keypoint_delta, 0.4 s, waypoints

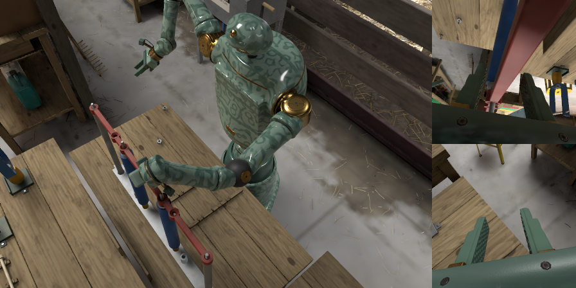R -381 1120 1264, -75 65 -11, -14 1 99, 42. L -239 962 587, -37 80 48, -79 0 -61, 44. Base. Camera 1443, 0 81 59, 100 -1 0

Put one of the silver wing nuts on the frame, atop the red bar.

R487552511529541530566548538 L500495501493501493508500505 B500500500
